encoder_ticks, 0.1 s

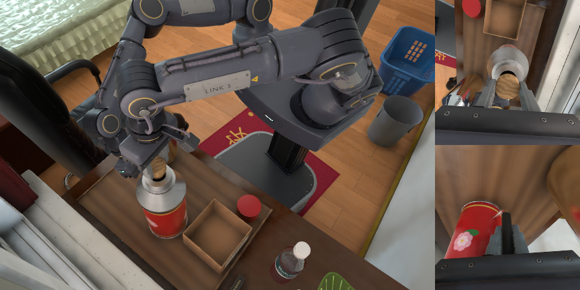R joints 5 78 36 52 -27 73 -98, 568 13 110, -28 43 -86, -84 -54 0, 17. L joints -14 49 7 54 -24 84 -48, 595 101 321, 0 0 -100, 95 32 0, 40. Torso joints 551. Base. Camera 724 427 889, -38 -42 -82, -78 62 5
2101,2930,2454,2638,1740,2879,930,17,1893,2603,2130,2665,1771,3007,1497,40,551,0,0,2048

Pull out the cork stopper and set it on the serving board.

2094,2943,2443,2627,1732,2880,937,7,1898,2604,2147,2649,1759,3026,1403,27,550,0,0,2048
